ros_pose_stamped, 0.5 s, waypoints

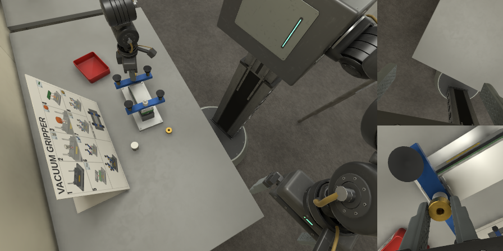R 440 -302 149, 0 0 -100, 55 84 0, 27. L 533 342 434, 0 0 -100, 0 -100 0, 110. Base. Camera 714 206 840, -38 -25 -89, -73 67 12
right_pose: {position: {x: 0.4404, y: -0.3019, z: 0.1490}, orientation: {x: -0.286, y: -0.958, z: 0.001, w: 0.001}}
right_gripper: {position: 0.0269}
left_pose: {position: {x: 0.5326, y: 0.3422, z: 0.4340}, orientation: {x: 1.000, y: 0.000, z: 0.000, w: 0.000}}
left_gripper: {position: 0.1100}
base: {forward: 0.0000, left: 0.0000, turn_left: 0.000}

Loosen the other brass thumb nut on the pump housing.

right_pose: {position: {x: 0.4406, y: -0.3019, z: 0.1487}, orientation: {x: -0.486, y: -0.874, z: 0.001, w: 0.001}}
right_gripper: {position: 0.0369}
left_pose: {position: {x: 0.5326, y: 0.3421, z: 0.4341}, orientation: {x: 1.000, y: 0.000, z: 0.000, w: 0.000}}
